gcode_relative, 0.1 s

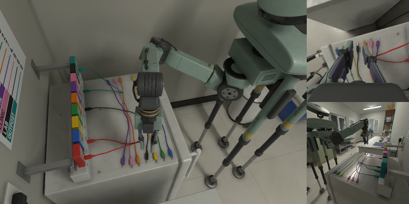R 663 203 158, 7 25 -97, 96 -27 0, 22. Base. Camera 761 526 821, -20 -59 -78, -96 26 5

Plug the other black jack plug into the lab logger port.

G91 G1 X1.2 Y4.9 Z-17.8
